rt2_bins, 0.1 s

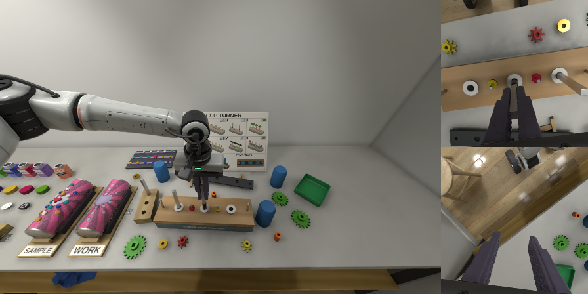R 268 -350 328, 0 0 -100, 61 79 0, 45. L 429 118 147, 0 0 -100, -13 99 0, 9. Base. Head 10 38. Camera 155 14 572, 78 13 -61, 17 -99 0

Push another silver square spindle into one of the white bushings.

0 128 128 128 128 128 128 165 128 128 126 128 128 128 255 128 128 128 128 128
